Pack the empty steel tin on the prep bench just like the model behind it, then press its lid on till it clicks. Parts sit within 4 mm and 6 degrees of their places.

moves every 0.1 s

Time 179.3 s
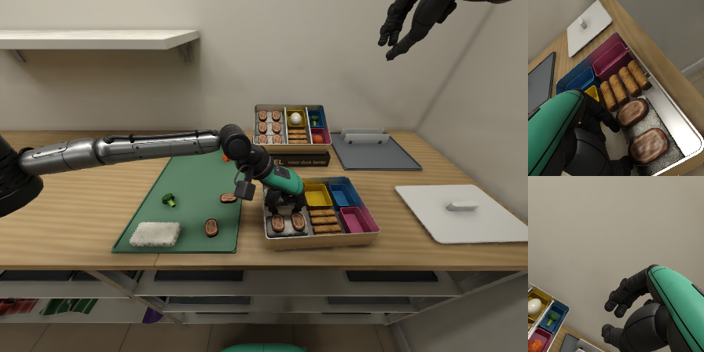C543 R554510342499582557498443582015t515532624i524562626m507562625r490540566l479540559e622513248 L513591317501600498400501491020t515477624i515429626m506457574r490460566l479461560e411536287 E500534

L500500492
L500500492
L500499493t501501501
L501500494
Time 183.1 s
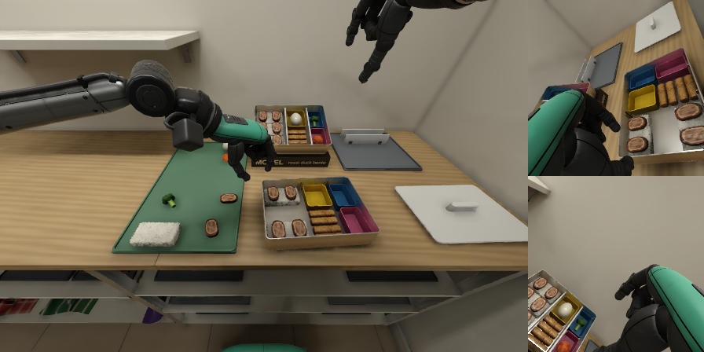C543 R537515340494586550478450584045t515504625i515584626m506544574r490540566l479540559e618509254 L494559321516598507414517452021t516478624i515428626m506457574r490460566l479461560e391525269 E500534

R444531494494480493500t500507499i500496500e482489523 L459459516506474492500
R442533494494479492500t500510500i500496500e479491527 L459459516507474493500
R442533494495479492500t500511500e475492529 L459460516507474493500
R442532494496480492500t500501500i500496500e471492530 L460459516508475493500
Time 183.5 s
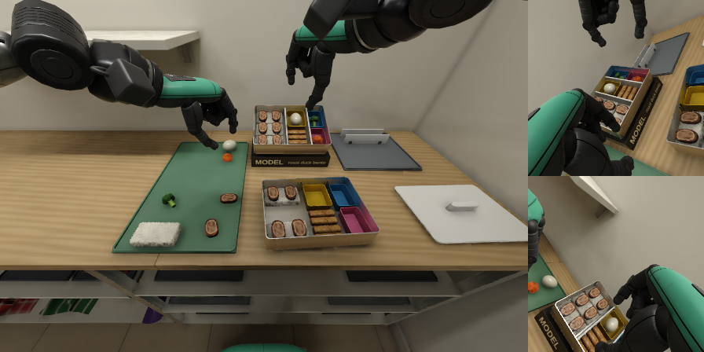C543 R514529336491591541449461577033t515513625i515577626m506544574r490540566l479540559e609505265 L477542328521595524440532427021t516478624i515428626m506457574r490460566l479461560e382523255 E500534

R443532494497481492500t501503500i501493499m500500497r500501498l500500498e468494531 L460460516509475495500
R442532494498480491500t500502500i500499500m500499500r500501500l500499500e464495531 L461459516509474496500
R442532494498480491500t500504500m500500501e460496530 L461459516510474496500
R442533494499481491500t500503500r500500501 L462461515510474497500
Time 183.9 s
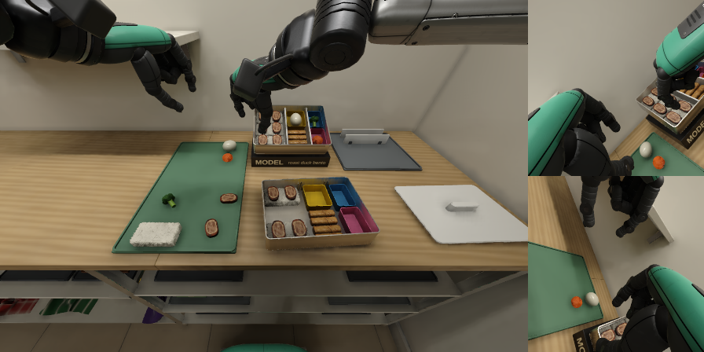C542 R490542333492594534425472560028t515516625i515574626m506543574r490541566l478539559e594502277 L460525335516589542472545415021t516478624i515428626m506457574r490460566l479461560e379521249 E500534

R442533494500481491500 L465463515510477498500
R442533493500481491500i500501500 L470468513508480499500
R442533493501481491500e446507522 L477475510506484500500
R442532493502481491500 L483481508505487500500
